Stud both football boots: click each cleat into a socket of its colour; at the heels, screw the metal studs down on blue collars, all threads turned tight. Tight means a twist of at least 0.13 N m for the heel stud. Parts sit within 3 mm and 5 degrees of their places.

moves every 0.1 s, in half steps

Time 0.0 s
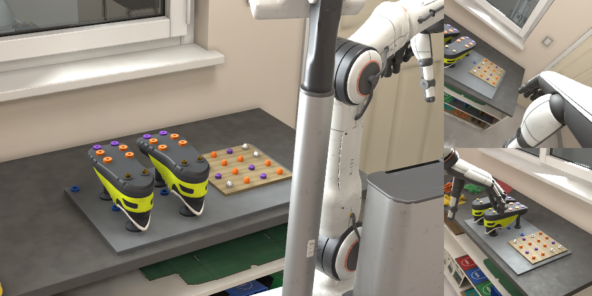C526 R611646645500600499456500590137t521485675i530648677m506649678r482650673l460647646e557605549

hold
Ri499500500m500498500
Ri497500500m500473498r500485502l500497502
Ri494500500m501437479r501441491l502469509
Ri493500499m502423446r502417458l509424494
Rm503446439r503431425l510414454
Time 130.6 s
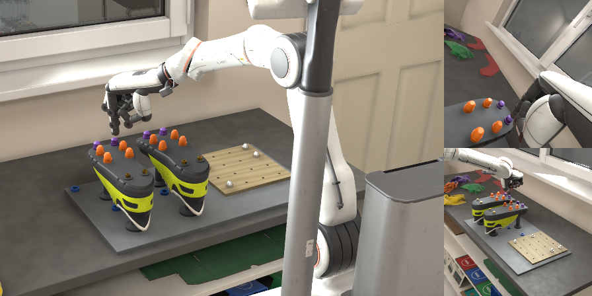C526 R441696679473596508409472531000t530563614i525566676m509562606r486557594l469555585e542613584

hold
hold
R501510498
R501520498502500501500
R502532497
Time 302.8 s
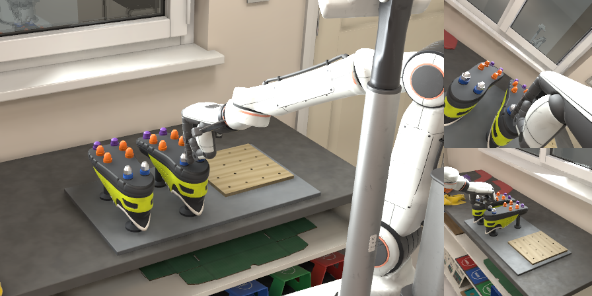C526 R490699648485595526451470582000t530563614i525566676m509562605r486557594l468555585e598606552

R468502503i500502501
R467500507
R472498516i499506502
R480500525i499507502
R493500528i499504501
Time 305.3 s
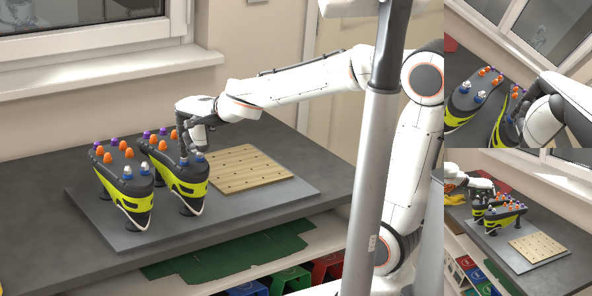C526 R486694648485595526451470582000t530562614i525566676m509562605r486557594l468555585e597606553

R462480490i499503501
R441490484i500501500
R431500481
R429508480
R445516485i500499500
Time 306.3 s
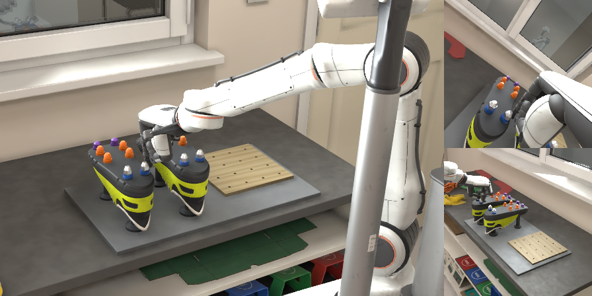C526 R466699643485595526451470582000t530563614i525566676m509562605r486557594l468555585e582605561

hold
hold
R503498500i499503501
R508498493
R512498481
R517496472
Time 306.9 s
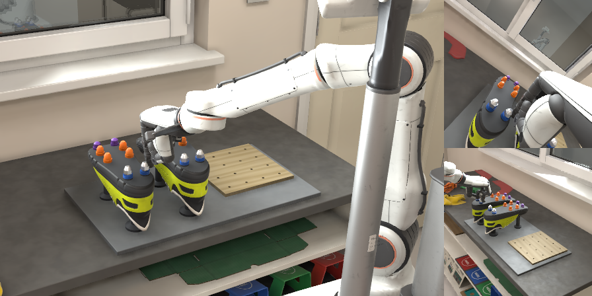C526 R467699641484595526451470582000t530563614i524568677m509562605r486557594l468555585e584605561

R518498471
R511498473i500498499
R501500476
R489498481
R476500492
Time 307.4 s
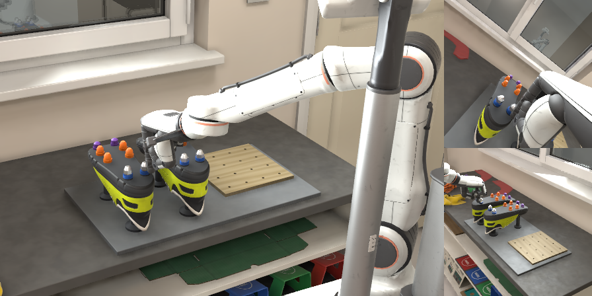C526 R467699634484595526451470582000t530562614i525565676m509562605r486557594l468555585e587605559

R469500501
R468500505i500502501
R470498512i499503501
R476500522
R488500529i499505502
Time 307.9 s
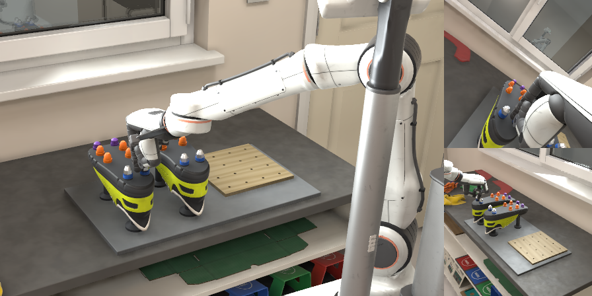C526 R459699637485596525451471582000t530562614i525564675m509562605r486557594l468555585e579606562

R501498528i499505502
R517496521i499506502
R530498511i500501500
R537498501
R541498494
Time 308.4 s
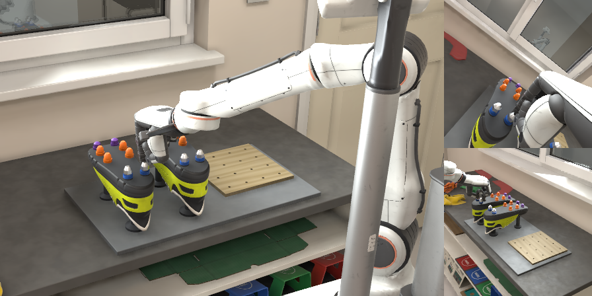C526 R465699641484595525451470582000t530563614i524574678m509562605r486557594l468555585e581605562

R535498484i500499500
R526498477i500497499
R512498474i500496499
R502500474i501495499
R488500480i501495499
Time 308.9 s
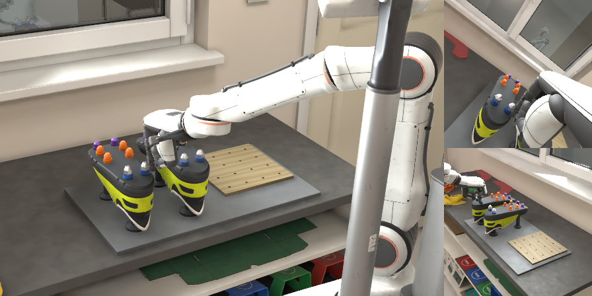C526 R469699635484595526451470582000t530563614i524570678m509562605r486557594l468555585e588605559

R475500490i501493498
R464498497i501495498
R462498503
R469500511i500501500
R477498520i499506502
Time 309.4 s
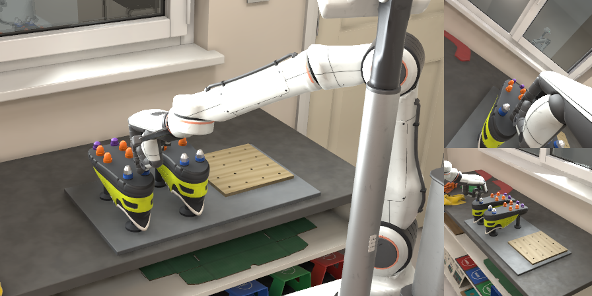C526 R460699636485596525451470582000t530563614i526561674m509562605r486557594l468555585e580606561

R488498526i499507503
R500498526i499507503
R517498521i499504502
R530498511
R537498501
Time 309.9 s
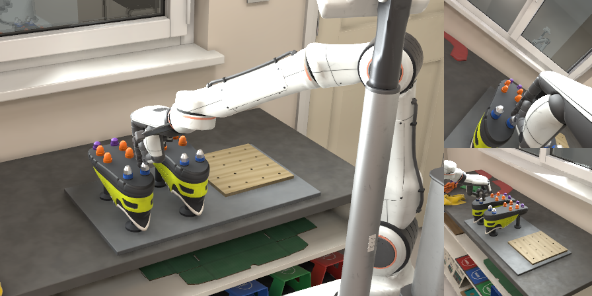C526 R462699641485595525451470582000t530563614i524571678m509562605r486557594l468555585e580606562

R541498494
R537500485
R528500477i501494498
R514498473i501493498
R501498473i501494498
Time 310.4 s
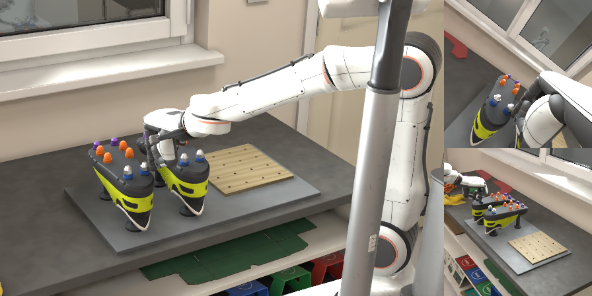C526 R469699636484595526451470582000t530563614i525567677m509562605r486557594l468555585e587605559

R488498480
R476500492i500501500
R470500499
R468500503i500501501
R469500511i499504502
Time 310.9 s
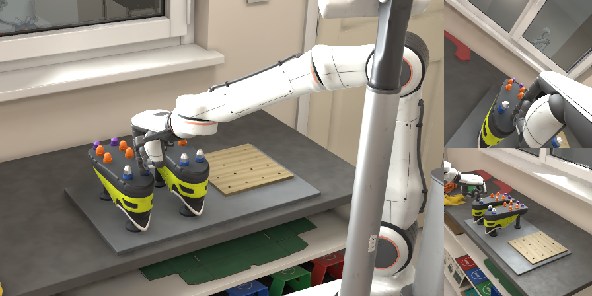C526 R462699634485596526451470582000t530563614i526561674m509562605r486557594l468555585e582605561

R477500523
R488500529i499505502
R502498527i498509503
R517498521i499507502
R530498511i500502501
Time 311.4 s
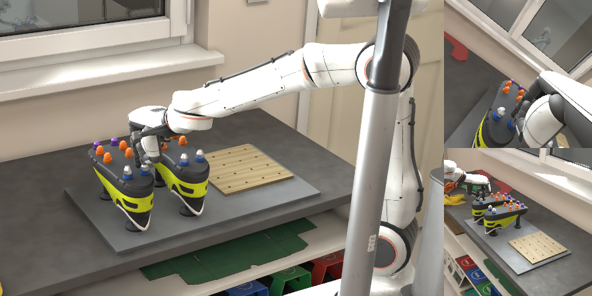C526 R461699641485596525451471582000t530563614i524570677m509562605r486557594l468555585e578606563

R534498509i500498500
R531498512
R521498512i501495498
R509498505
hold
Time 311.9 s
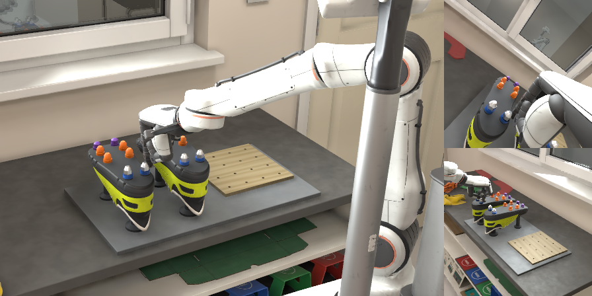C526 R466699643484595525451470582000t530562614i525565676m509562605r486557594l468555585e582605561

hold
R507498488
R514498475i499503501
R518498471i499503501
R515500471i499503501
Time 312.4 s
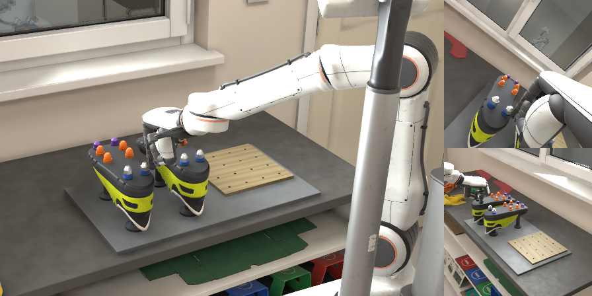C526 R468699639484595526451470582000t530563614i525567677m509562605r486557594l468555585e586605560

R505500474
R496498476
R483498486i500501500
R468498495
R463498502
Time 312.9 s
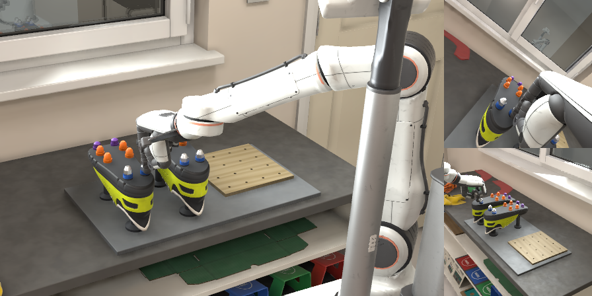C526 R464699634485595526451470582000t530562614i525563675m509562605r486557594l468555585e585605560

R467500507i499503501
R472498519i499504501
R481500528i499504501
R493498528i499505502
R509498525
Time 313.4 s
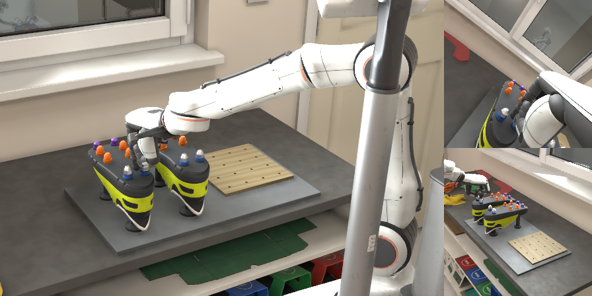C526 R459699639485596525450471582000t530562614i525566676m509562605r486557594l468555585e578606563

R523498516
R535498507i500502501
R541498496
R539498490
R530498481i500495499
